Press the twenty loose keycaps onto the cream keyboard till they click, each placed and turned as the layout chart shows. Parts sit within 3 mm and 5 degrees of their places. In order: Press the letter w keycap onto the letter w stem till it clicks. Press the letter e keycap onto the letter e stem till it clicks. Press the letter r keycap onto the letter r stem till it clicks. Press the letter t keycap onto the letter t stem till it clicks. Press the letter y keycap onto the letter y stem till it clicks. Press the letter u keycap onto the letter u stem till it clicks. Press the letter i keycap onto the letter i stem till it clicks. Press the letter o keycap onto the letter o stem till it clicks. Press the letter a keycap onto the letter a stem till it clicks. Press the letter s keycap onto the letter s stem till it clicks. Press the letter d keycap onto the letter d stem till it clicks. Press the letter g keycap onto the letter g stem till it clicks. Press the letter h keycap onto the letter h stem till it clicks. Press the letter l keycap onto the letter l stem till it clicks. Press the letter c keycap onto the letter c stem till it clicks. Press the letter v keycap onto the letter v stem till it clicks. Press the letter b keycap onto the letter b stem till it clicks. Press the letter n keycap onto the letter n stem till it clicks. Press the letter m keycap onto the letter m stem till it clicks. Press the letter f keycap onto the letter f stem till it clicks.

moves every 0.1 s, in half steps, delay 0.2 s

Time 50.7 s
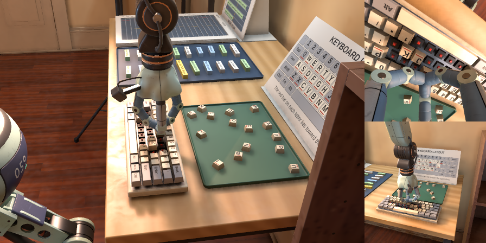C533 R488612411499600500484500599000t500493632i505503632m494503632e446473407

R550458483500504500500t500490500i509506500m492505500
R580474472498504501500t500484501i515509500m486508500
R599488465498506501500t500487501i513509501m487508501
R605498462500506500500
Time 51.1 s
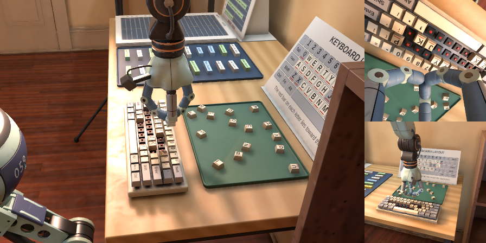C533 R494605410500600500485500599001t500490632i507503631m492504632e443471406

R610500461500506500500i503502501m497502501
R610500461499506498500
R610502461499508498500
R610504461500508497500
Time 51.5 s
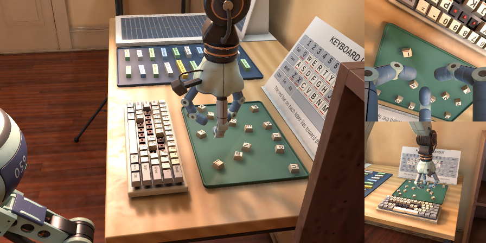C533 R519603400498600500490500599030t500477633i519512632m480511633e455479403

R608512463500506497500
R604522464499506498500
R590534469499506498500
R573542476500506497500
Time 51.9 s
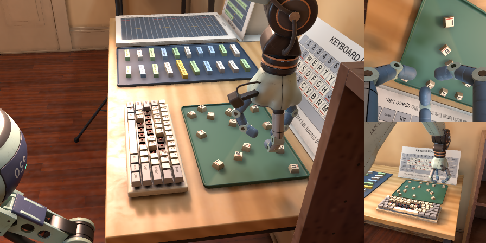C533 R540605393498600500495500600030t500477633i520512633m480511633e468493399

R540542486
R515536496
R503522500
hold
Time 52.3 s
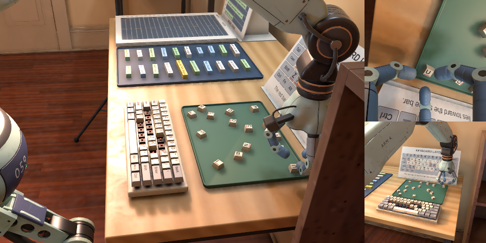C533 R555613387498600500498500600030t500477633i520512633m480511633e479510396

hold
hold
R500510500t500506500i496497500m505498500
R500520500
